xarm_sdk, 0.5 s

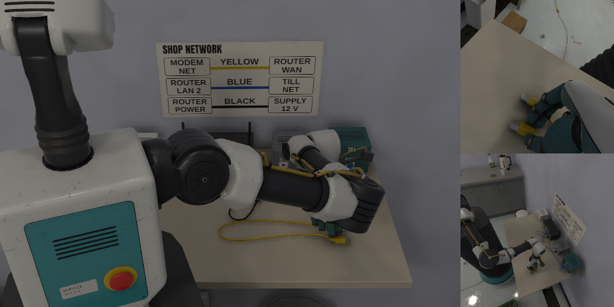R 227 -590 21, 17 -22 -96, -89 39 -24, 13, tips 15 33 125, 23 60 125, 7 61 126, -10 40 66, -21 39 59. Base. Camera -657 -25 994, 77 -25 -59, -33 -95 -2
arm.set_servo_cartesian([226.5, -589.5, 20.8, -165.7, -7.7, -115.5])
arm.set_gripper_position(114)
arm.move_thumb(14.7, 32.6, 124.7)
arm.move_index(23.5, 60.3, 125.1)
arm.move_middle(6.8, 60.7, 125.6)
arm.move_ring(-9.7, 40.2, 66.0)
arm.move_little(-21.5, 39.0, 59.5)
base.move(0.0, 0.0, 0.0)

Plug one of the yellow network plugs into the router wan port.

arm.set_servo_cartesian([233.3, -592.4, 15.1, -165.9, -7.8, -115.5])
arm.set_gripper_position(111)
arm.move_thumb(15.1, 32.7, 124.7)
arm.move_index(24.2, 60.5, 125.1)
arm.move_middle(5.8, 60.6, 125.5)
arm.move_ring(-9.6, 40.0, 65.8)
arm.move_little(-21.3, 39.1, 59.5)
base.move(-0.1, -0.1, 0.0)
